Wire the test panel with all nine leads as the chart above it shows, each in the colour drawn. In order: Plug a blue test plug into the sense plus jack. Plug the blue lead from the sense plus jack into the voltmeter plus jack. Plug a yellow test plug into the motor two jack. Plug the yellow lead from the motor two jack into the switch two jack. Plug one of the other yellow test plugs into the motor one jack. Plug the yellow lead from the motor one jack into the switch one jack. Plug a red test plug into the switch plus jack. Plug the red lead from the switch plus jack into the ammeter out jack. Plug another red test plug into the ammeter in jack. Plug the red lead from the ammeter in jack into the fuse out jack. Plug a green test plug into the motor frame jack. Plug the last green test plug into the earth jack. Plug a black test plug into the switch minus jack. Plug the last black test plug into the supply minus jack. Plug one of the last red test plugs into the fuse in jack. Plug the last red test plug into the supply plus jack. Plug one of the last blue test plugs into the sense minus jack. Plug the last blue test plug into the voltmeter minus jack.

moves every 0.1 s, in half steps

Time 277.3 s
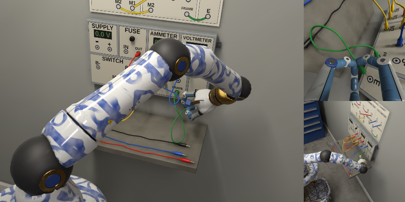C529 R538636480450565558518443580000t500500632i509506632m491506632e512558400

Rt500503498i497497497m503498498
R499500503
hold
hold
hold
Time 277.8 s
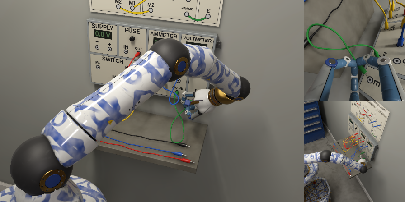C529 R538636481451565558518442580000t500500632i510506633m490506632e511558400

hold
R507494505
R512492510
R512494514
R509498513502500499500
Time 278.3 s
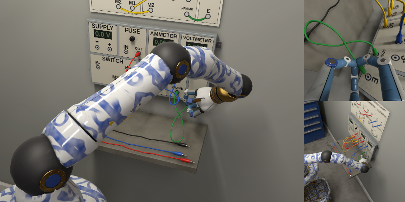C529 R540635483450565558518443580000t500500632i510506633m490506632e512560401

R506500508
R502500504
hold
hold
hold
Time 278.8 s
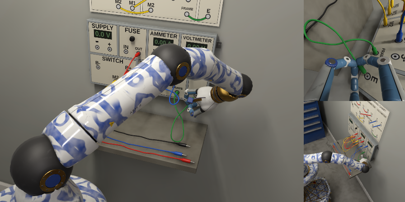C529 R541635484451564558518442579000t500500632i510506633m490506632e512562401

hold
hold
hold
R503500501
R504502503500498500500
R503504505
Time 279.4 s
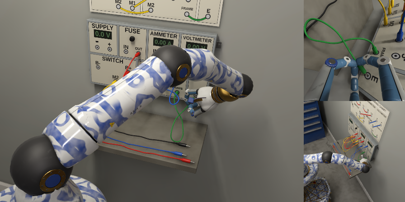C529 R541635485450564558517442579000t500500632i510506633m490506632e513563402

R502502508
R502500508
R503502505
R503502505
R504502507
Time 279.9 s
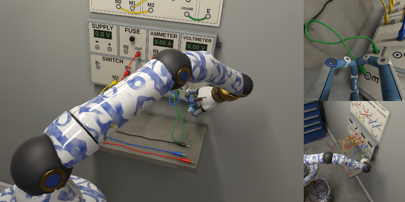C529 R542636486450564558517442580000t500500632i510506633m490506632e513565403

R504502507
R499498498
hold
Rm503498498
hold
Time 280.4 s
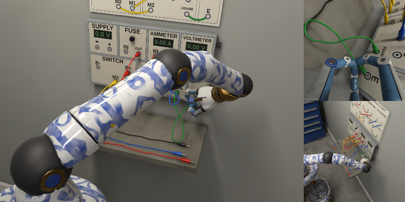C529 R542636486450564558517442579000t500500632i510506632m491505632e513565403

hold
R500500500
Ri496498498m504498498
R504496498502504499500
R504492496505506497500
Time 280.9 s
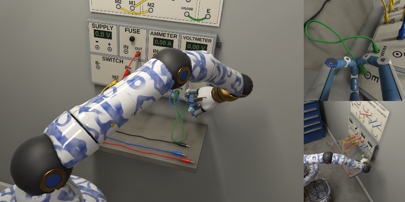C529 R542636486452564559518441579000t500500633i511506633m490506632e513564402

R507488492510510497500
R510486493512512496500
R513486494512512496500
R511486495512512496500i495498497m503498498
R510490497510510497500i494498496m504498497
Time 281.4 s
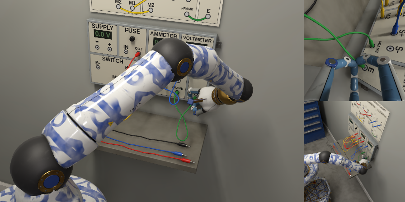C529 R545632485460559570524433570000t500500632i511505633m491505632e513557397

R506492499505506497500t500504497i493497496m505497497
Rt500505496i493497495m506497496
Ri493497496m506497497
R501500502i492497495m507497496
Rt500506495m507496495
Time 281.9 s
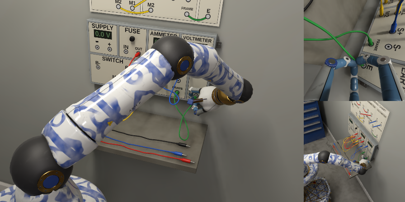C529 R545632485462558572524432569000t500499633i511505633m490505632e513556396

R501500502t500507495i491496494m508496494
hold
hold
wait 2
R502498508
R504498513
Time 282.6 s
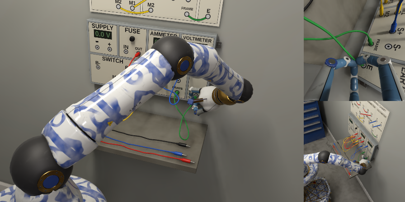C529 R545632485462558572524432569000t500499633i511505633m491505632e513556396

R505498515
R504498516
R504498512
R502498513
R501500511
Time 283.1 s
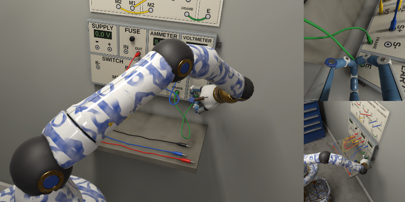C529 R546631486461558571524432569000t500499633i511504632m491505632e513557397

R501500511t500505497i494499497m505498498
R501500511m504498498
R501500511
Rm505498497
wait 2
R499500512
R500500513
R500498513
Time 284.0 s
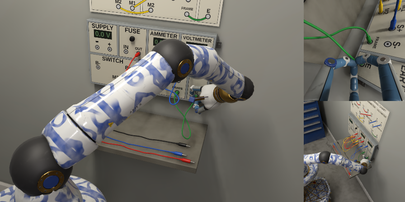C529 R547631487461558571524432569001t500498633i512504633m490505632e513558397

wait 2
R499500512
Rt500506496
Ri492498496m506498496
Rt500507495i492498495m507497495
Ri491498495
Rt500508494i490497494m508496494
R500500509
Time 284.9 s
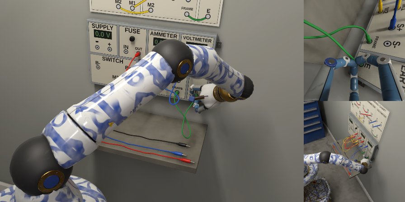C529 R547631488462558571524432569000t500498633i511504632m491504632e513558398

hold
R499502512
hold
R500500513
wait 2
R501500511m508497495
R500500509t500504496i493499496m505498496
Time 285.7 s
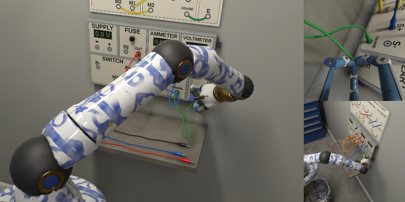C529 R547631488462558571524432569000t500498633i511503632m491504632e513558398

R502498504t500494499i499503499m499502499
R503496496t500485501i505506501m494505501
R505492484t500484500i505507501m493505501
R508486471t500485500i505507501
R509480455499500498500t500495500i503503501
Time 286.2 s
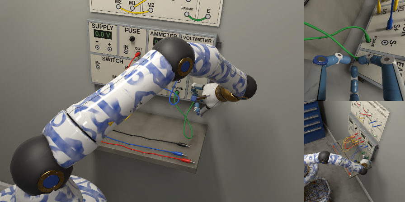C529 R548629485462558572524432569020t500481633i516509632m485509632e513556396

R507480443496500497500t500499500i501501501
R504482427495498494500t500502500i500499500
R498486414491494491500
R489492405487492487500
R477498404482492482500
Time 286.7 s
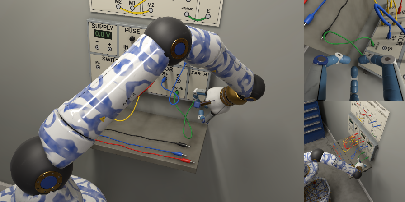C529 R548625463465566566517435574022t500481633i517509633m483509632e509544387

R466504410479488479500
R456508419476486478500
R447514433475484477500
R437518444474482475500
R433522455474478475500
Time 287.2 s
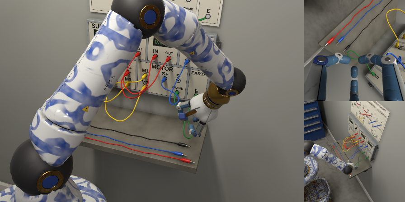C529 R535629444474584548494449586022t500481633i517509632m483509632e495529381

R430522463476478474500
R427522474477476476500
R420522484478472478500
R419524498480470478500
R416524510484468481500
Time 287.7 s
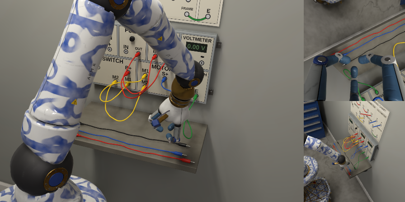C529 R515635439484595527465469588022t500481633i517509632m483509632e480522380

R414522516485466483500
R413522519485466483500
R410522522485466483500
R410522525488466484500
R409522527489464487500
